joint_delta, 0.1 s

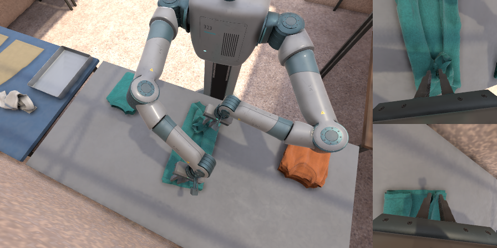R joints 92 -3 -118 68 81 -85 70, 706 -30 46, 23 -45 -86, 1 -89 46, 24. L joints 80 33 -101 135 70 -66 104, 386 31 53, -4 -33 -94, 0 -94 33, 24. Torso joints 694. Base. Camera 793 110 979, -37 -18 -91, -32 95 -6

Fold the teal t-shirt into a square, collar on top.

R514520528521513512504501 L525493507506530476508501 B500500500
